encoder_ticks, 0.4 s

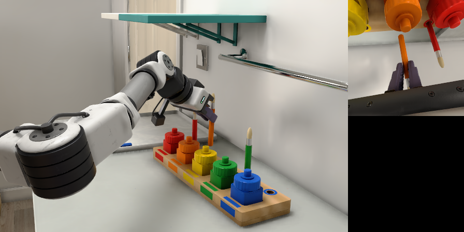R joints 60 92 -76 113 -112 59 -141, 846 35 141, 74 29 -61, -36 93 0, 12. Torso joints 594. Base. Camera 414 -840 402, 35 90 -26, 93 -36 1
2731,3100,1186,3338,768,2716,443,12,594,0,0,2048

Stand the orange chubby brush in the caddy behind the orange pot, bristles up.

2732,3084,1179,3344,751,2716,445,7,593,0,0,2048
